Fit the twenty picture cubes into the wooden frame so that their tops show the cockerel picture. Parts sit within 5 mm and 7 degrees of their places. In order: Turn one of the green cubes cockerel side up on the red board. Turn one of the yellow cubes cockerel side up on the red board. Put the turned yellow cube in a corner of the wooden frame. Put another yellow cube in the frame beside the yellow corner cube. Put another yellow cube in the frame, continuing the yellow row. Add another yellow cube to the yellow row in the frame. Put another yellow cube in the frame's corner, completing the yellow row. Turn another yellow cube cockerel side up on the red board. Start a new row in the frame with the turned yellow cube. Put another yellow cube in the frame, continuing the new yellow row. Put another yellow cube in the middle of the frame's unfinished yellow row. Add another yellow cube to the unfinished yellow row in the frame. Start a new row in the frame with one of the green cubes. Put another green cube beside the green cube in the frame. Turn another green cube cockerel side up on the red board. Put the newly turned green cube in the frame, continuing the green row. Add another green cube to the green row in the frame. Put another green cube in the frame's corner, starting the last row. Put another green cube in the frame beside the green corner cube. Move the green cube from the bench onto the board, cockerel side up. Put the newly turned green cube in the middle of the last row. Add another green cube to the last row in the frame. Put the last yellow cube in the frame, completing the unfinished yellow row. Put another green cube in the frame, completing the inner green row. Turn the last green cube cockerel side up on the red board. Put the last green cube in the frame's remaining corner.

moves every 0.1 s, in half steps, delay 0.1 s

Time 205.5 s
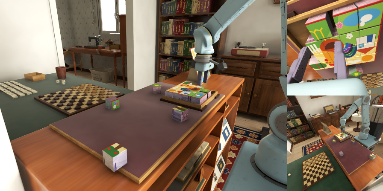C520 R557553441500600500431500428049e592456382

R402488550500544500500
R397494551500548500500
R397502551500548500500e437536559
R395508553500548500500
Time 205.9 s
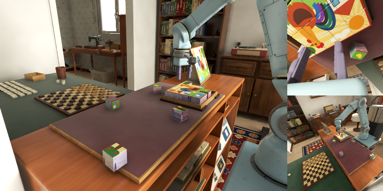C520 R535551452500600500410500456049e580461392

R402514550500546500503
R404520546500542502500
R426524537500534502500
R447526529500526500500
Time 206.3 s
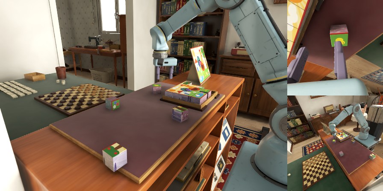C520 R514554463500600500401500487052e564471403

R471522518500514500500
R487514506502506502500
R498508502
R500502500500500500500
